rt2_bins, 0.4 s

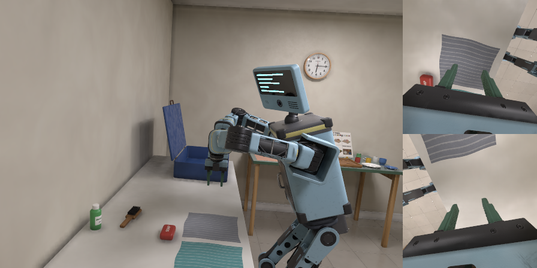R 438 -93 193, 0 1 -100, 100 1 0, 55. L 436 84 192, -1 -1 -100, -100 -2 1, 55. Base. Camera 384 1476 662, 10 -98 -16, -99 -11 6

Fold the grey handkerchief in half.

0 128 128 128 128 128 128 128 128 128 128 128 128 128 127 127 167 128
